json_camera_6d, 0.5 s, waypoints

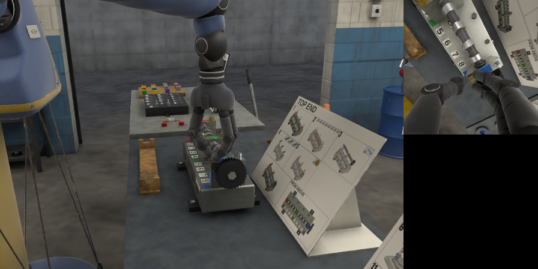R 29 43 923, 3 95 31, 91 11 -41, 4, tips 0 -14 176, 15 13 178, -15 13 178. Base. Camera 513, -2 -95 -31
{"arm": {"position": [0.029, 0.043, 0.923], "rotation": [0.422, -0.293, 0.858, 0.906, 0.110, -0.409], "gripper": 0.004, "thumb": [0.000, -0.014, 0.176], "index": [0.015, 0.013, 0.178], "middle": [-0.015, 0.013, 0.178]}, "base": [0.000, 0.000, 0.000]}

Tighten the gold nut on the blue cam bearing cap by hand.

{"arm": {"position": [0.030, 0.040, 0.921], "rotation": [0.436, -0.298, 0.849, 0.900, 0.120, -0.420], "gripper": 0.015, "thumb": [0.000, -0.019, 0.176], "index": [0.015, 0.018, 0.178], "middle": [-0.015, 0.019, 0.178]}, "base": [0.000, 0.000, 0.000]}
